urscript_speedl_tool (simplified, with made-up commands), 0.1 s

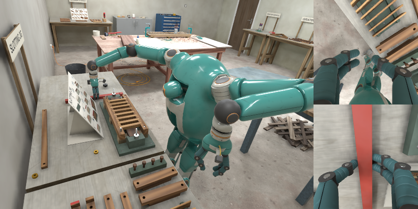R -403 698 1248, 1 100 -3, 42 -3 -91, 28, tips 0 -24 146, 12 21 147, -12 20 147. L 223 508 453, 0 100 0, -96 0 26, 25, tips 0 22 146, 12 -21 147, -12 -21 146. Base. Camera 721, 4 51 86, 100 -8 0

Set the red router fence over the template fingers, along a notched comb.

right: speedl(in_tool([0.000, 0.002, -0.035, 0.00, 0.00, 0.00]), a=5)
right: rq_move(236)
right: set_thumb([0.000, 0.090, -0.040])
right: set_index([0.000, -0.062, -0.026])
right: set_middle([0.000, -0.061, -0.024])
left: speedl(in_tool([0.000, 0.000, 0.000, 0.00, 0.00, 0.00]), a=5)
left: rq_move(204)
left: set_thumb([0.000, 0.000, 0.000])
left: set_index([0.000, 0.000, 0.000])
left: set_middle([0.000, 0.000, 0.000])
set_base([0.000, 0.000, 0.00])
